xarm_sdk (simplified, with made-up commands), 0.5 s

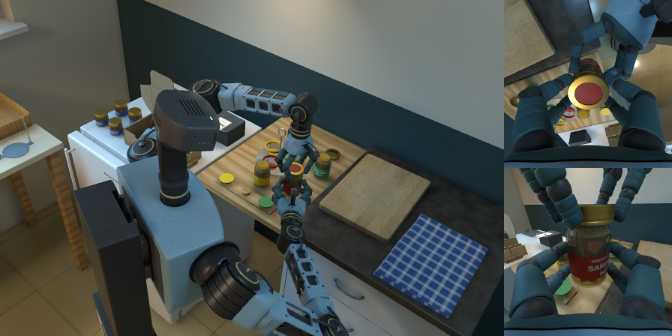R 481 121 164, 57 82 0, 82 -57 1, 50, tips 19 -32 130, 19 34 131, -19 34 131, -19 -32 131. L 486 124 229, 0 1 -100, -100 1 0, 41, tips 19 29 130, 19 -28 130, -19 -30 131, -19 31 131. Base. Camera -224 -750 1158, 41 65 -64, 86 -50 5
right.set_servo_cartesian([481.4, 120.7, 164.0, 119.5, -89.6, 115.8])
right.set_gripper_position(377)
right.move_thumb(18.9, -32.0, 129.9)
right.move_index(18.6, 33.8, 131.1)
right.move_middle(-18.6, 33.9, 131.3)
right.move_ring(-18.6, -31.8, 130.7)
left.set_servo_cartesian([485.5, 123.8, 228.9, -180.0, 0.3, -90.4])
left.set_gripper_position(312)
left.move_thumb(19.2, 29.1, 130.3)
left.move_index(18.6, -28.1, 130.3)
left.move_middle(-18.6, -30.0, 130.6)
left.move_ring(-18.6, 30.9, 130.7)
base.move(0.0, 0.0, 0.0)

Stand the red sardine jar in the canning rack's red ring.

right.set_servo_cartesian([481.3, 119.7, 164.4, 44.7, -89.9, 190.7])
right.set_gripper_position(266)
right.move_thumb(17.9, 7.9, 112.9)
right.move_index(20.6, -23.2, 94.0)
right.move_middle(-16.6, -23.1, 94.3)
right.move_ring(-16.6, 23.0, 94.8)
left.set_servo_cartesian([484.9, 124.1, 229.5, -180.4, 0.0, -116.5])
left.set_gripper_position(184)
left.move_thumb(18.9, 21.8, 128.9)
left.move_index(18.6, -15.9, 127.1)
left.move_middle(-18.6, -15.7, 127.2)
left.move_ring(-18.6, 14.3, 126.9)
base.move(-0.1, -0.1, 0.0)
